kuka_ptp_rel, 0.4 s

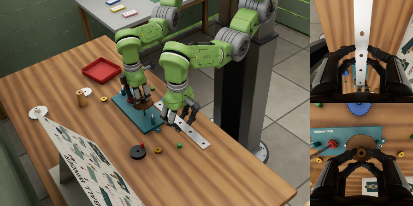R joints -31 9 39 62 125 142 66, 491 51 958, 0 1 -100, 1 100 1, 16, tips 18 -15 147, 18 16 147, -18 5 143, -18 -7 143. L joints 14 -13 67 64 74 -163 -120, 477 293 1015, 0 0 -100, 100 0 0, 23, tips 18 20 146, 18 -20 146, -18 -20 146, -18 19 146. Torso joints 803. Base. Camera 907 908 1780, -37 -65 -67, -82 57 -10

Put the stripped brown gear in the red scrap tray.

R: PTP_REL {A1 4.77, A2 2.11, A3 0.90, A4 -2.54, A5 -0.75, A6 1.02, A7 -5.55}
R: GRIP(0.8)
R: SET_thumb({thumb_x 0.0, thumb_y -5.8, thumb_z 3.1})
R: SET_index({index_x 0.0, index_y 8.9, index_z 5.2})
R: SET_middle({middle_x 0.0, middle_y 8.3, middle_z 4.3})
R: SET_ring({ring_x 0.0, ring_y -8.7, ring_z 4.3})
L: PTP_REL {A1 -0.08, A2 0.05, A3 -0.03, A4 -0.03, A5 -0.05, A6 0.02, A7 0.05}
L: GRIP(8.5)
